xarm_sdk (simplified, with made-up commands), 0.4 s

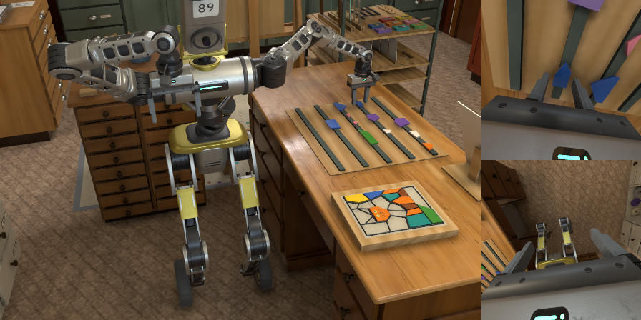R 318 -126 352, 0 0 -100, 0 -100 0, 110. L -209 681 31, 0 0 -100, 4 -100 0, 45. Base. Camera 1485 -179 931, -83 16 -54, 22 97 -5
right.set_servo_cartesian([317.5, -126.3, 351.8, -180.0, 0.0, 0.0])
right.set_gripper_position(850)
left.set_servo_cartesian([-209.1, 680.9, 30.7, -180.0, 0.0, 2.2])
left.set_gripper_position(345)
base.move(0.0, 0.0, 0.0)

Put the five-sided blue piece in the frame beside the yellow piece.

right.set_servo_cartesian([317.6, -126.2, 351.8, -180.0, 0.0, 0.0])
left.set_servo_cartesian([-209.4, 681.3, 29.1, -180.0, 0.1, 2.2])
left.set_gripper_position(198)
